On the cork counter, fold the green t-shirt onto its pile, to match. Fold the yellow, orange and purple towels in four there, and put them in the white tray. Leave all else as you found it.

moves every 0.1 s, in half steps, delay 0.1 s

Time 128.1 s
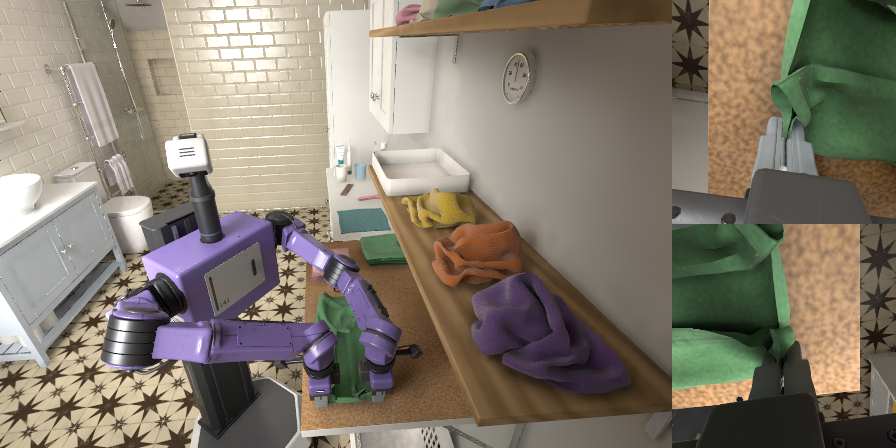C528 R484694385500600506507506400006e412607356 L518694388500600505493495600005e498655464

L501508499500500500497
hold
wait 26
R499488499499500501500 L500488500499500501500
R497468500496500501500 L499468501
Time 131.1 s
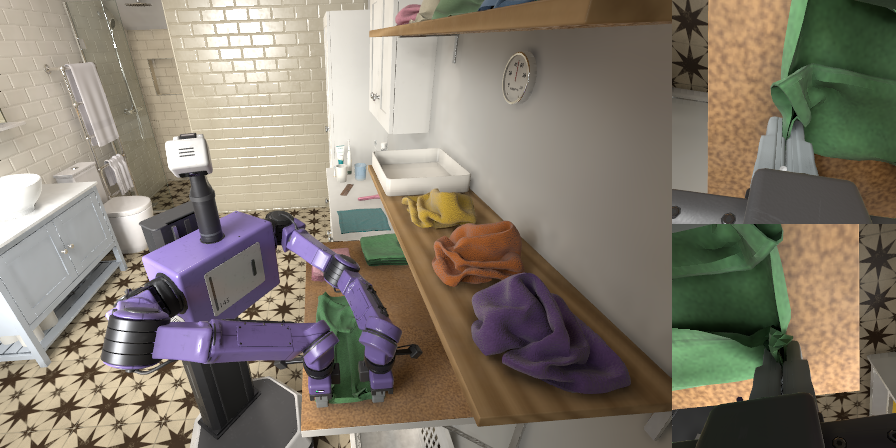C528 R484694385500600506507506400006e412607356 L518694388500600505493495600005e498655464

R495450507 L495450507496500501500
R494442514494500500500 L494440514
R493440522494500500500e489470515 L492438521494500500500
R493442525494500500500 L493442525
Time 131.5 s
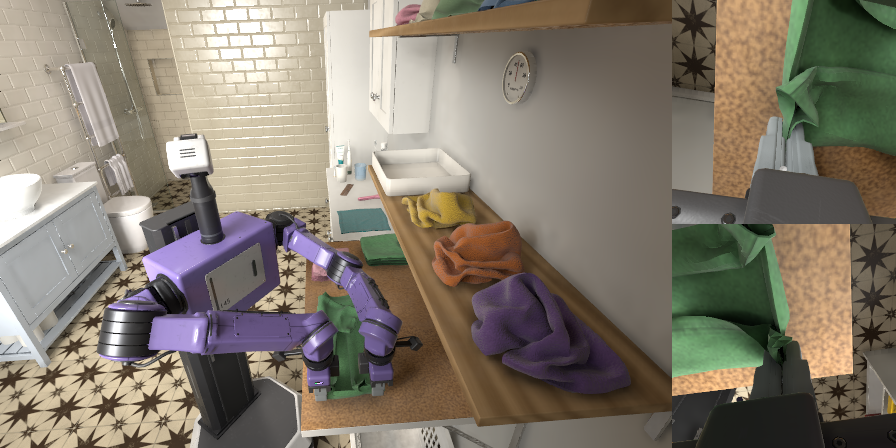C528 R484687386500600503507503400006e410602358 L518687388499600503493497600005e501652466

R494446529496500501500 L493446531494500500500
R494446535496500501500 L494448535494500500500
R494448541493500501500 L492448542494500500500e532482547
R492450545493500501500 L493450546494500500500e533474551
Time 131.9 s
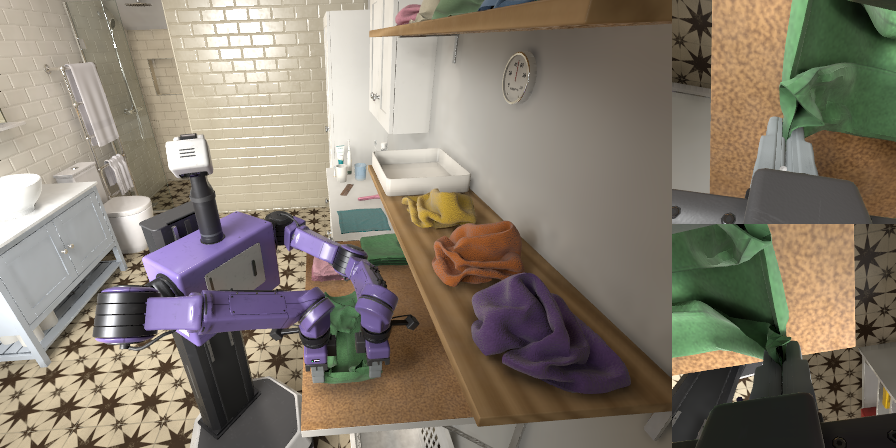C528 R483677391500600500507500400006e408597361 L516677394500600500493500600005e505649472

R493454549492500500500 L492454551493500501500e534474558
R493456552 L494458554493500501500e531480561
R494460556493500501500 L494460556493500501500e528484564
R494464559493500501500 L495464561493500501500e525488564
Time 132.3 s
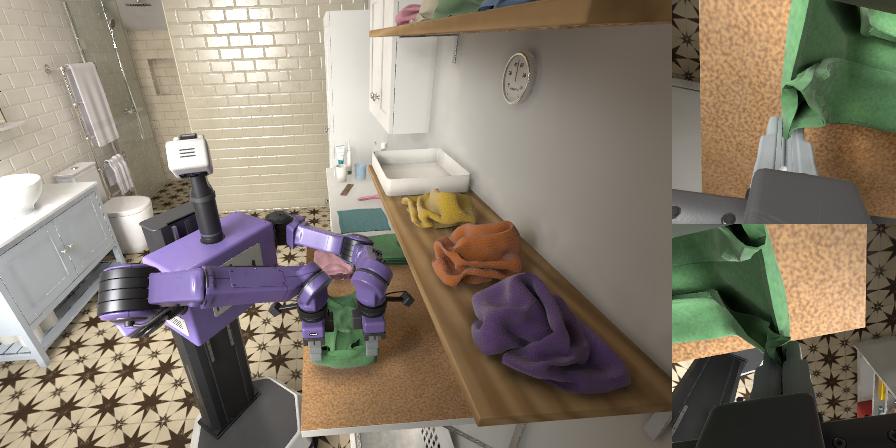C528 R481669399500600495506495400006e408591368 L515668402501600496493504600005e511645482

R494468562492500500500 L494468565493500501500e522492563
R495472566493500498500 L494470568493500501500e520492570
R494476568492500500500 L492474569493500501500e517494573
R495480569492500500500 L493480570492500500500e514494576
